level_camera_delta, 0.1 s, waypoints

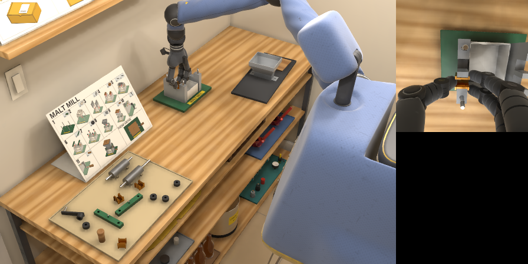R -82 1185 1838, 1 100 4, 57 -4 82, 20, tips 0 -21 176, 15 21 178, -15 22 178. Base. Camera 1297, 0 63 78, 100 -1 0

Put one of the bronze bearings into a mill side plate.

R500500500499500500505t500497500i500503500m500503500 B500501500
